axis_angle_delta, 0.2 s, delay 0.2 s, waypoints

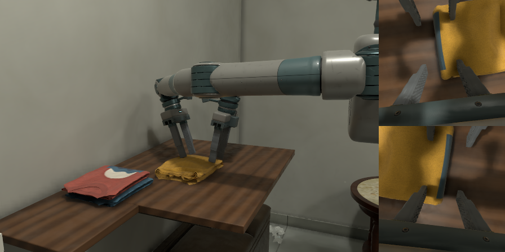R 552 46 31, 18 8 -98, -1 -100 -8, 64. L 669 44 33, -38 9 -92, 2 100 9, 64. Base. Camera 100 1191 403, 43 -88 -21, -90 -44 -1

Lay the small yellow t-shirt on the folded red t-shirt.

right position: 0.0 0.1 -0.8; rotation: 0.06 -0.45 -0.89 0.2
left position: 0.0 0.0 -0.7; rotation: -0.24 -0.91 -0.34 0.3
base: 0.0 0.0 0.0
